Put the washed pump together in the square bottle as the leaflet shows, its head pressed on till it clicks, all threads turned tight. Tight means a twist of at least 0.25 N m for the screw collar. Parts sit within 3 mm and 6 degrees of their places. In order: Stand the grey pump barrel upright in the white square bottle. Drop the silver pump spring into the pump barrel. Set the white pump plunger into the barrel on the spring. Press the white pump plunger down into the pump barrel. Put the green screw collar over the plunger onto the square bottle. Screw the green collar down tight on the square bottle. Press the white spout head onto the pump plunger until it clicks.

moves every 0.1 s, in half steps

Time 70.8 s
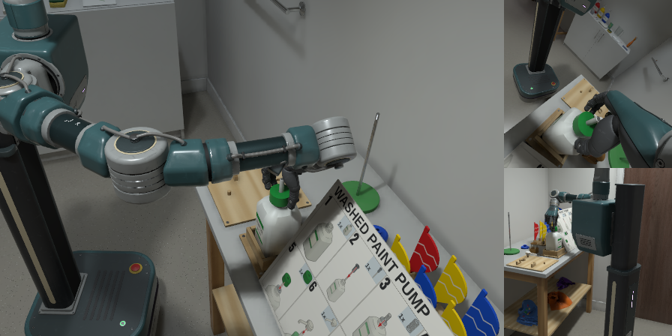C539 R519657423500600500448500585057t515511625i524582626m507583626r490540566l479539559e457611389

Ri500495500m500494500
Rt500504500i500495500m500494500
Rt500504500i500495500m500494500
Rt500504500i500495500m500494500
Rt500505500i500494500m500497500
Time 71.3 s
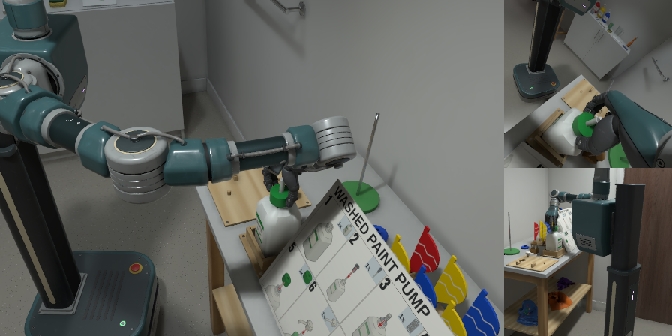C539 R519657423500600500448500586042t515516625i524574626m507574626r490540566l479539559e457611389

Rt500505499i500497499m500497499
Rt501516497i499493498m499492497r500501498l500500498
Rt502527493i498488497m499487495r500500497
R497500503500508500500t502529492i498486497m499486495r500500497l501500497
R497500503500542500500t503529492i498485497m500485495r500500497
R498500501499582498500r500500497l501501498e441498431
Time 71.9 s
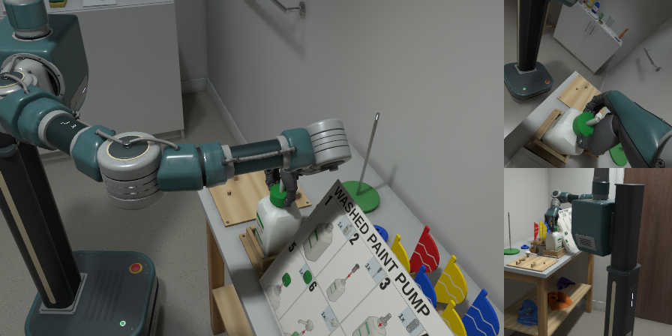C539 R519658423500600499467501594039t515519624i524573625m506573625r490540562l479539556e454612386

R498500499499602498500r500500497l500500498
R496500501500606500500r500500497l500500498
R499502502500604500500e424490439
R499502502499602498500r500501497l500501498
R497502503499594498500e445476465
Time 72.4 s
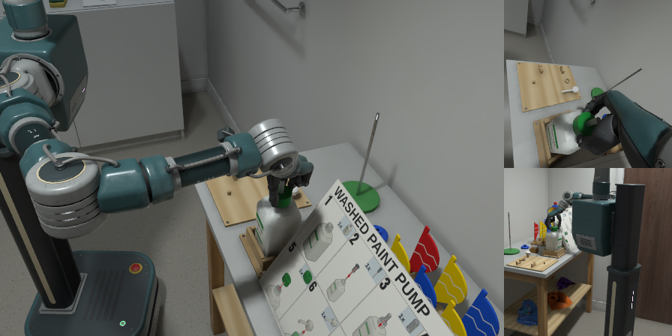C539 R519658423500600499556501583039t515519624i524573625m506573625r491541558l479540553e436609369

R496502501499586498500
R498502501499582498500r499501499l500501499e474472488
R498502501499580498500
R498502501500580500500
R499502502500582500500r500502499l500501499e514472513
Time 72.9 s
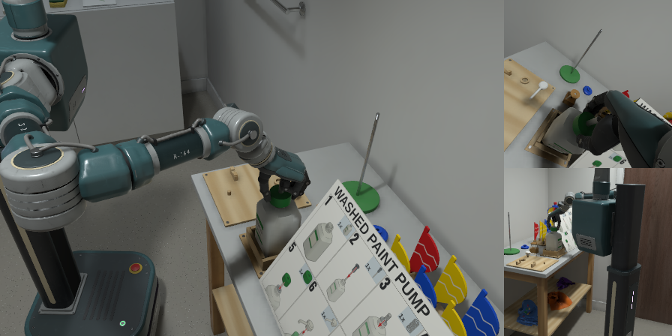C539 R519658423500600500597500523039t515519624i524573625m506573625r490542556l478541552e430603366

R497502503498588501500
R497502503498594501500
R499504502500600500500e555478546
R499504502500604500500
R498502501498606501500
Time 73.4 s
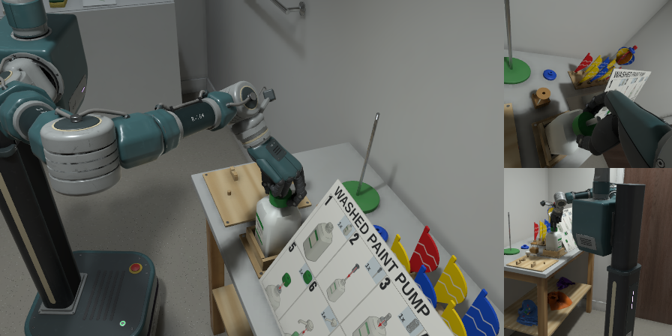C539 R519658423501600501580500440039t515519624i524573625m506573625r490543556l478542551e441596376

R497504503499606502500e569488573
R497504503499606502500
R497502503498602501500
R497504503500592500500e548502566
R495502503501578502500e536490559
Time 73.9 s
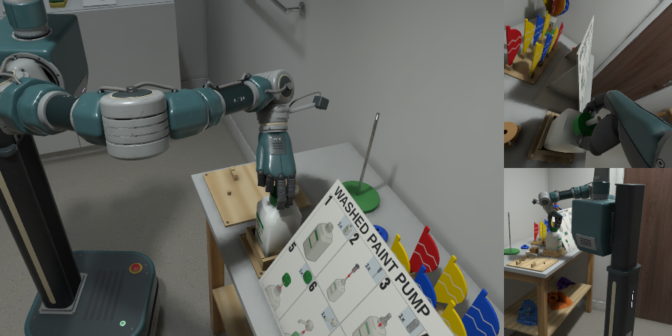C539 R520658423501600500503500400039t515519624i524573625m506573625r490543556l478542551e457595394

R495502503501566502500e528486553
R497502503501554502500e522490544
R497502503501544502500
R497502503501536502500
R497502503501528502500
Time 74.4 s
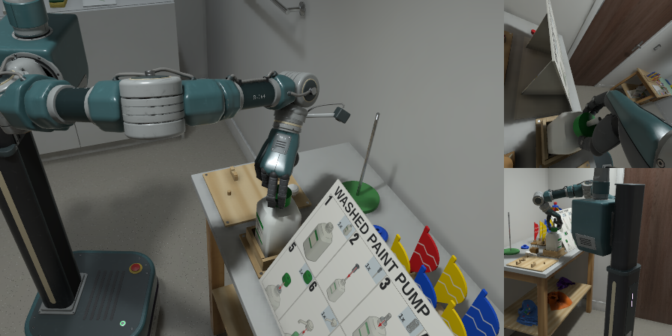C539 R520658423501600499462500408039t511519624i524572625m507573625r490543556l478542551e461593403

R495502503501524502500
R495502505502522501500t509529492e508502516
R495502505502522499500
R493502506502522499500t512530492m499484495e506496517
R493502506502522501500e509500518
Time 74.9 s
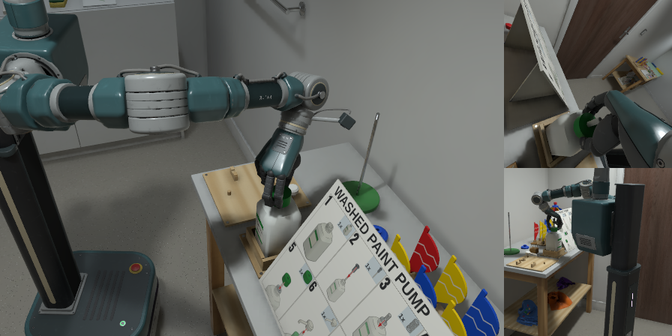C539 R520658423501600499446500416038t508519624i525571625m507573625r490543556l478542551e463593406

R495502505501522502500t515530492e508506516
R495502505501522502500
R497502505502522501500
R497502505502522501500t517530492i497486496m498484495
R499502502502522499500
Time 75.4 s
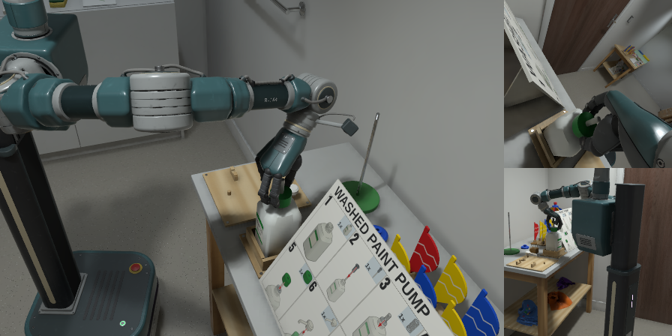C539 R519658423500600499432499427038t508519624i525572625m507572625r490543556l478542551e464594409

R499502502502520499500t518530492i497485496
hold
Rt520530491m499486495
hold
Rt521531491i496484495
Rt514519497i497490498m499491498
R499500502t502503500i499498500m500498500
R499498502t500499500i500501500m500501500
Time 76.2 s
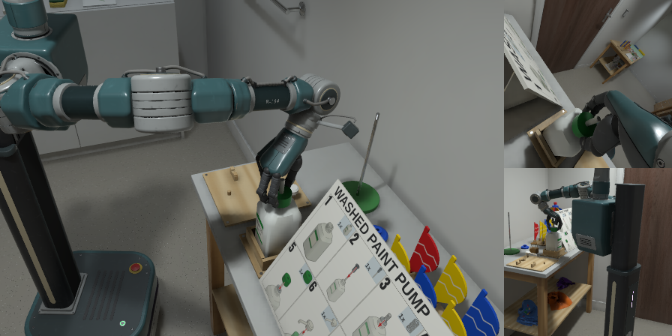C539 R519658423501600499428500430039t507518624i525572626m506572626r490543556l478542551e464595409

Rt501499500i500501500m500501500
Rt502498500i500502500m500502500
R499496504t502498500i500502500m500502500
R499492502500500500500t503494500i500508500m500507500r500498502l500499502
R497482503500494500500t505494501i499508500m500508500r500499504l500499503e495482505
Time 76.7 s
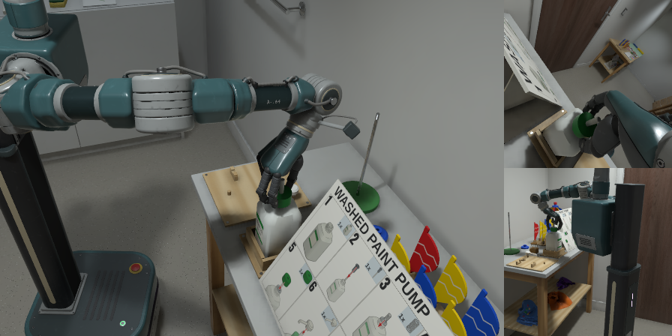C539 R519658423500600500427500431047t509514624i525576626m506577626r490543556l478542551e465595409

R497470503500486500500t505496501r500498507l501498506e494470508
R497452505499476498500t504499501i499502500l500499503e489458505
R499446511499468498500t502501500r500500504l501498503
R501452518499464498500r500500502l501499503
R506466530499462498500t501501500r500500502
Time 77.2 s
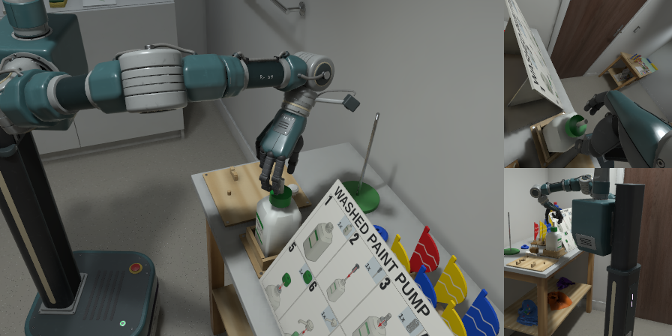C539 R520647425502600500445501417056t514511624i524582626m506583626r490541564l479539557e461585409

R511482541499462498500
R513492548498462499500r500499501l500500501
R511496551498462499500r500499501
R511498551499462498500e502490524
R510502547499464498500
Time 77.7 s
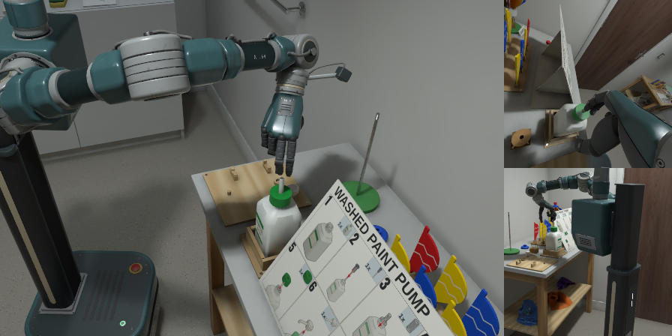C539 R523645436503600500477500403056t515511625i524582626m506583626r490540566l479539559e462581415

R510512547499464498500
R512530546499462498500
R513548548499462498500
R515558548499462498500
R512562546501462498500
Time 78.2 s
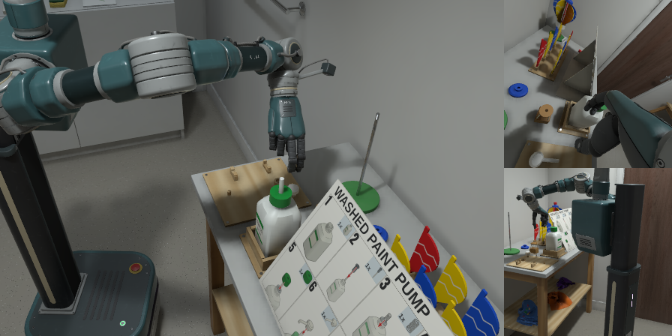C539 R527654449504600500512499401056t515511625i524582626m506583626r490540566l479539559e464584419

R512562545501462498500
R512564545499462498500
R514566546499464498500
R514566544499464496500
R511568541499464496500
